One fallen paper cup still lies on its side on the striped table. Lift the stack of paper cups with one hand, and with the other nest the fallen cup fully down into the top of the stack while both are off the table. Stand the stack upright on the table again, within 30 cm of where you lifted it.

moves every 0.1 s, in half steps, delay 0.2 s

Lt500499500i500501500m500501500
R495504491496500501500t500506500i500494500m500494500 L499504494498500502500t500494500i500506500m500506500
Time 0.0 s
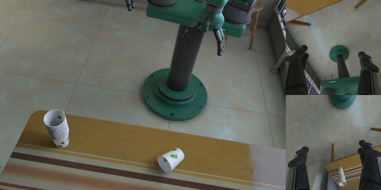C550 R489650500500600500588500452126t500425646i512574647m488574647e518563553 L575660452500600500412500548126t500575645i512426647m488426647e607575504

R492512478491498505500t500512500i500489500m500489500 L495510483495502503500t500488500i500512500m500512500
R484526461483498507500t500511500i500489500m500489500 L492522464493504505500t500488500i500512500m500512500
R477538443476496510500t500509499i500490499m500490499 L487532447488506508500t500490500i500511500m500511500
R470548428469496513500t500507500i500491500m500491500 L484540436484508509500t500493500i500510500m500510500
R465554419465496514500t500506500i500496500m500496500 L483542430482508511500t500495500i500504500m500504500
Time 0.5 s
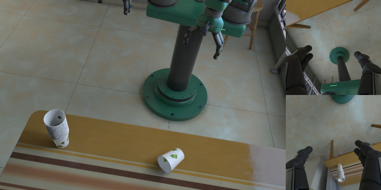C550 R486655493496599490588499453106t500438646i512561647m488561647e517565552 L573664445496600495414499550104t500561646i512440647m488440647e607578501

R463554417463494516500t500500501 L482544426480508511500t500495500i500504500m500504500
R463556417463494516500t500499500i500496500m500496500 L482548426480510511500t500504500i500501500m500501500
R465558417461494516500i500498500m500498500 L482550428482510511500t500500501i500505500m500505500
R464558415461496516500t500502499i500501500m500501500 L482548426482508513500t500498500i500502500m500502500
R465560417461496516500t500505500i500498500m500498500 L482546426480508513500t500497500i500501500m500501500
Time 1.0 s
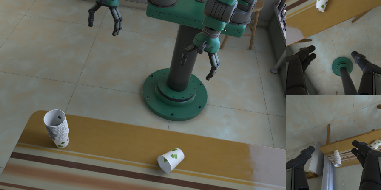C550 R475669468484589457591496459096t500441646i512554647m488554647e511574548 L568676425486597480418500558093t500558646i512448647m488448647e607587492

R466560415463494516500t500503500i500499500m500499500 L480546426480510513500t500494499i500503500m500503500
R464558415461494516500t500502500i500498500m500498500 L480548428480510513500t500500499i500500499m500500499
R465560417461494516500t500505500i500496500m500496500 L482550428482508513500t500497500i500503500m500503500
R465562417461496516500t500500499i500501500m500501500 L482546426480508513500t500500499i500498500m500498500
R464558413461494516500t500499500 L481548424480510511500
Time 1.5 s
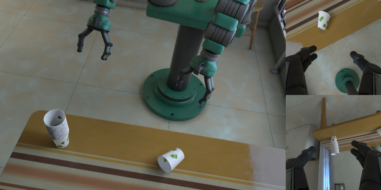C550 R466684446477569431593496464088t500447646i512552647m488552647e499591539 L563688405474591467423501564087t500553646i512450646m488450646e608599481

R464560413463494516500i500502500m500502500 L480550426482510511500t500501500
R464560415461496516500e432638472 L480546426482508513500
R465562417463496516500e448650471 L482544424480508513500
R463562419463496516500e468648460 L482548428480508511500
R462558425465496514500e491632444 L483544432482508511500
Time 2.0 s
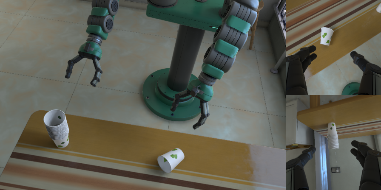C550 R458696425474544414595497469092t500445646i512554647m488554647e483622531 L558698388463583457428503569089t500554646i512448647m488448647e608615470

R471552432467496513500e503610432 L484540438484506511500
R474546441472498511500 L487534447484506509500
R480540450478498510500 L489528458487504506500
R486528463483498507500 L491518468491504505500
R493514481 L494510485495502503500
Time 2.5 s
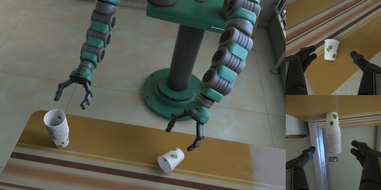C550 R450708408474519405596499473092t500445646i512554647m488554647e483648515 L554707372455574449431507572089t500554646i512448647m488448647e606633463

hold
hold
hold
R500500500500500502500
Rt500501500 Lt500498500
R497504493 L498508498t500496500i500501500m500501500
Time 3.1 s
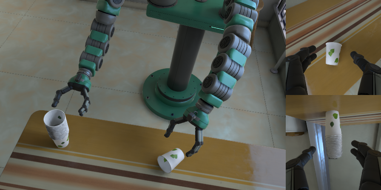C550 R449709406474514405596499473092t500445646i512554647m488554647e484653512 L554708371453572448432508573089t500554646i512448647m488448647e605635462

R495508483 L495518493503500496500t500493500i500504500m500504500
R491518470 L488534488507500493500t500499500i500501500m500501500
R489528456 L485546481510498491500t500497500i500504500m500504500
R487536447 L482554477508498491500t500503500i500499500m500499500
R484528438 L478556476505498493500
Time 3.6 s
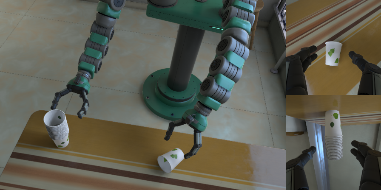C550 R448712401474514404596500474092t500445646i512554647m488554647e486657506 L552713369456575451432508573082t500549646i512450647m488450647e601643460

R482528438 L478548476i500499500m500499500
R481518434 L479542478t500500499
R484518436t500504500i500496500m500496500 L483536481t500495500i500505500m500505500
R484510440 L486524485
R484512451t500504500i500496500m500496500 L493512491t500499500i500500499m500500499e504548490
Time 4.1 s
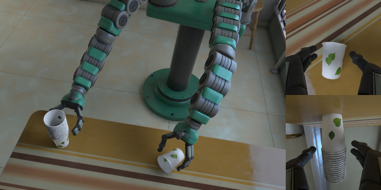C550 R444718385474514404597500474091t500446646i512554647m488554647e489671493 L547726363460579453431508572084t500551645i512450647m488450647e595664455

R487506459i500496500m500496500 Lt500497500i500502500m500502500e503526496
R491508470t500502500i500496500m500496500 Lt500501500m500502500
R495504479t500502500i500496500m500496500 L498498500
R496502489t500503500i500495500m500495500 Lt500497500i500505500m500505500
Rt500503500i500495500m500495500 Lt500499500i500501500m500501500
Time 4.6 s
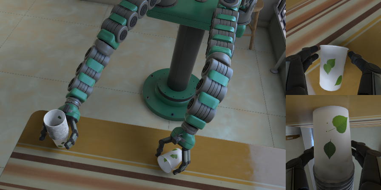C550 R441720374474514404596500474081t500450646i512548647m488548647e488681488 L546728362459578453431508572076t500547646i512454647m488454646e595670454

Rt500503500i500495500m500495500 L500500500t500495500i500504500m500504500
Rt500503500i500495500m500495500 Lt500500499i500499500m500499500
Rt500503500i500495500m500495500 Lt500501500
Rt500503500i500495500m500495500 Lt500497500i500504500m500504500
Rt500504500i500495500m500495500 Lt500495500i500505500m500505500
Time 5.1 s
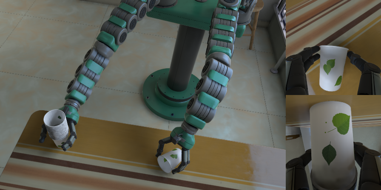C550 R441720373474514405596500474068t500455646i512540647m488540647e488682488 L546728362459578453431508572072t500545645i512456647m488457646e595670454

Rt500505500i500495500m500495500 Lt500495500i500505500m500505500
Rt500505500i500495500m500495500 Lt500495500i500505500m500505500
Rt500505500i500495500m500495500 Lt500500501i500501500m500505500
Rt500505500i500495500m500495500 Lm500501500
Rt500505500i500495500m500495500 Lt500497500i500502500
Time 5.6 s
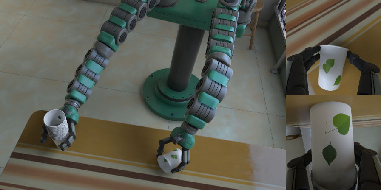C550 R441720373474514405596500474055t500461646i512533647m488533647e488682488 L546728362459578453431508572063t500541646i512461647m488462647e595670454

Rt500505500i500494500m500494500
Rt500505500i500494500m500494500
Rt500505500i500494500m500494500 Lm500501500
Rt500505500i500494500m500494500
Rt500505500i500494500m500494500
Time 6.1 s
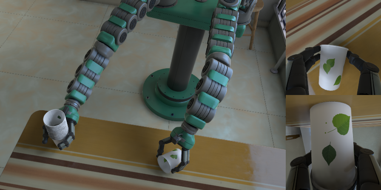C550 R441720373474514405596500474041t500468646i512526647m488526647e488682488 L546728362459578453431508572062t500541646i512461647m488462647e595670454

Rt500505500i500494500m500494500 Lm500502500
Rt500506500i500494500m500499500 L500498500
Rt500499500i500494500 L498486502499502504500
Ri500494500 L495470505497502508500
Rt500498500i500494500 L490450509491502515500
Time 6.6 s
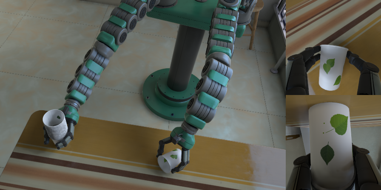C550 R441720373474514405596500474027t500475646i512517647m488520647e488682488 L546728362459578453431508572062t500541646i512461647m488462647e595669455

Ri500494500 L481438515488504520500
Ri500494500 L477426518486504524500
Rt500504499i500498499m500497499 L469422525483504528500
Rt500508498i500497498m500494498 L462420530481506531500
R500500500t500511497i500495497m500492498 L460420530480506533500e506480546
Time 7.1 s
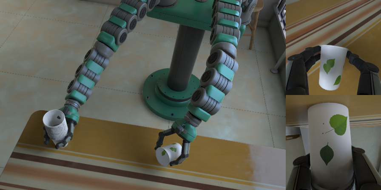C550 R441720373474514404596500474027t500472646i512511648m488521647e488682488 L541713365446566447433504574062t500541646i512461647m488462647e598650461

R502494500t500508498m500495499 L456422531480506533500
R500486500t500507498i500494497m500496499 L457424529478506533500
R506476501500498500500i500494498 L458424531478506535500e490524547
R512468502500496500500 L456424533478508535500e494516535
R528464503500492498500 L456424531478506535500e498506526
